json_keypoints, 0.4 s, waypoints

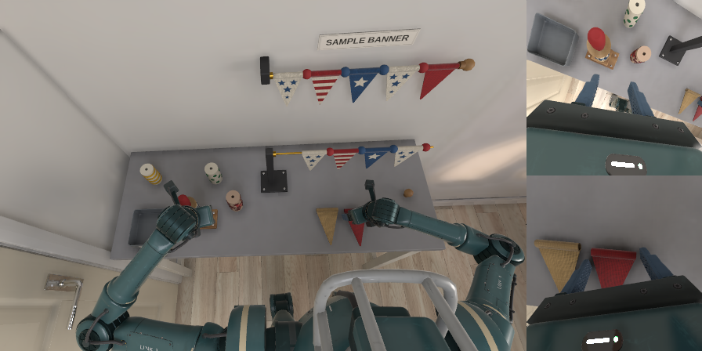R 430 -137 21, 29 9 -95, 30 -95 0, 86. L 365 363 243, 35 7 -94, 19 -98 0, 52. Base. Camera 136 146 990, 42 4 -91, -2 -100 -5
{"right": {"points": [394.9, -147.9, 135.1, 413.6, -86.4, 20.7, 445.4, -187.7, 20.7]}, "left": {"points": [322.9, 354.8, 355.5, 371.4, 327.4, 243.3, 357.6, 398.0, 243.1]}, "base": [0.0, 0.0, 0.000]}

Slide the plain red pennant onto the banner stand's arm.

{"right": {"points": [396.7, -147.8, 129.3, 415.8, -86.3, 15.0, 447.6, -187.5, 15.0]}, "left": {"points": [322.8, 354.8, 355.3, 371.3, 327.4, 243.1, 357.5, 398.0, 242.9]}, "base": [-0.1, -0.1, 0.000]}
